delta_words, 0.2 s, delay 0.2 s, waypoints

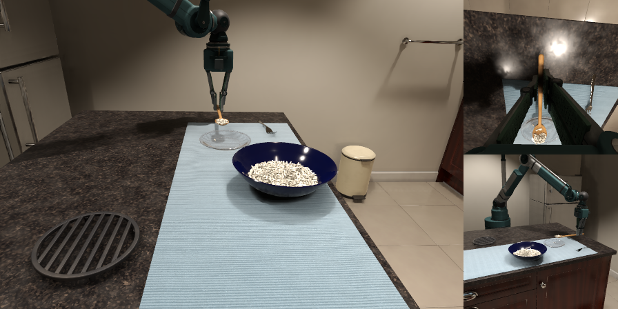R -47 324 1203, 1 100 -4, 99 0 10, 11. Camera 394, 1 41 91, 100 -2 0

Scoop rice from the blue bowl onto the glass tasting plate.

R right 3 up 59 near 25 tipaway 23 tipleft 2 close 11
